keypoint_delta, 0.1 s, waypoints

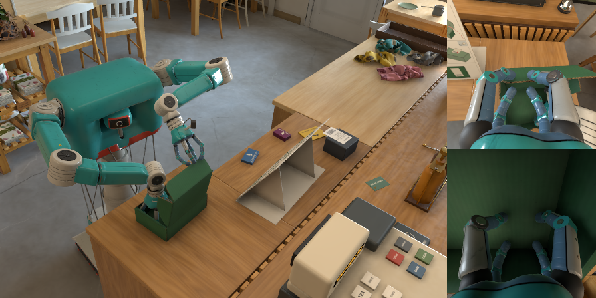R -188 1158 1016, -1 100 0, -99 -1 -13, 62, tips 0 -38 123, 38 0 123, 0 38 123, -38 0 123. L -52 906 1053, 50 67 -55, -9 -59 -80, 31, tips 0 22 123, 22 0 123, 0 -22 123, -22 0 122. Base. Camera 1973, 3 63 78, 100 -5 0

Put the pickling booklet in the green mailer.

R499511500498499501499499501t500500500i504500502m500500500r494500502 L489485509497503498496507507t500501500i501500500m500499500r499500500 B500500500
